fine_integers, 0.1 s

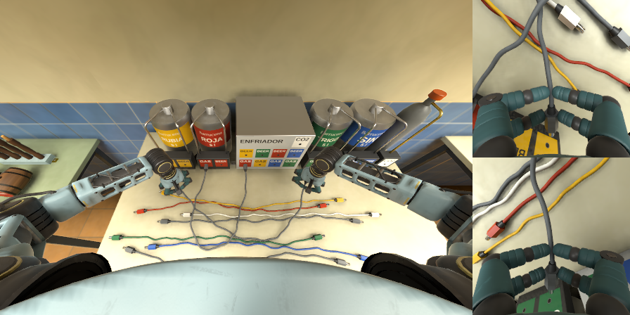R 416 -306 61, 2 -1 -100, 51 86 1, 2, tips 19 -8 109, 19 10 109, -19 16 108, -19 -15 108. L 408 254 60, 2 1 -100, -56 83 0, 2, tips 19 8 109, 19 -10 108, -19 -15 108, -19 16 108. Base. Head 0 56. Camera 125 -1 717, 56 0 -83, 0 -100 0
41560,-30567,6065,8301,30035,-13,181,1866,-834,10862,1857,967,10862,-1857,1582,10798,-1857,-1478,10778,40753,25356,5971,-9176,29848,24,157,1859,820,10864,1857,-956,10848,-1857,-1481,10760,-1857,1567,10775,0,0,0,-1,9774

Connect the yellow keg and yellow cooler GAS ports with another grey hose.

43272,-22673,6005,4970,30688,66,0,1871,-213,10462,1857,38,10260,-1857,699,10240,-1857,-715,10287,42565,28047,5919,-5451,30647,82,0,1861,212,10443,1857,-21,10230,-1857,-605,10267,-1857,638,10261,6,-1,-1,-5,9766
